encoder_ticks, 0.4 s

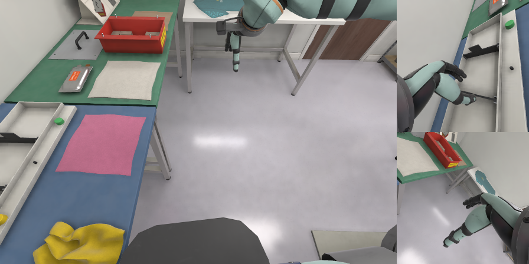R joints 109 63 -92 103 -126 76 -131, 555 -153 294, 0 0 -100, 100 0 0, 81, tips 13 -10 103, 18 89 104, 3 89 105. L joints -12 54 30 109 66 -92 61, 355 592 115, 0 1 -100, -78 -63 -1, 44, tips 13 -11 105, 20 -67 105, 5 -68 105. Torso joints 279. Base. Camera 113 -7 576, 57 -7 -82, -11 -99 1
3287,2759,1000,3219,613,2913,555,81,13,-10,103,18,89,104,3,89,105,1917,2667,2385,3283,2802,997,2741,44,13,-11,105,20,-67,105,5,-68,105,279,0,0,2048

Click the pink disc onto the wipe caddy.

3285,2758,999,3218,611,2911,556,81,13,-10,103,18,89,104,3,89,105,1770,2606,2522,3340,2792,937,2845,44,13,-10,105,20,-67,105,5,-68,105,281,0,0,2048
